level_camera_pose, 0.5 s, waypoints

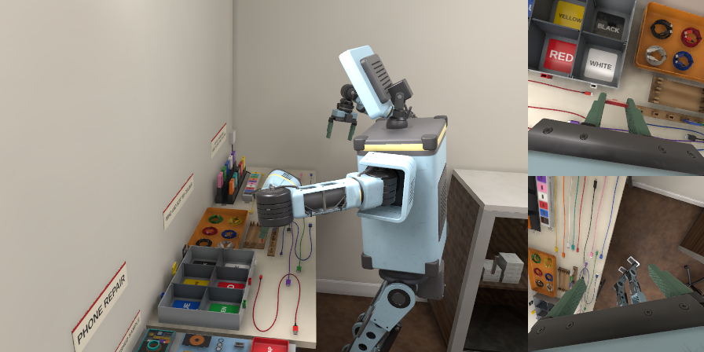R 367 531 1942, -15 98 -9, 91 17 39, 110. L 18 733 1366, -37 93 4, 12 0 99, 35. Base. Camera 872, 1 35 93, 100 -3 0
R592633736485598491591517539110 L504683592463593504512500599035 B500500500

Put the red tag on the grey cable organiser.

L496685556463593504512501599025
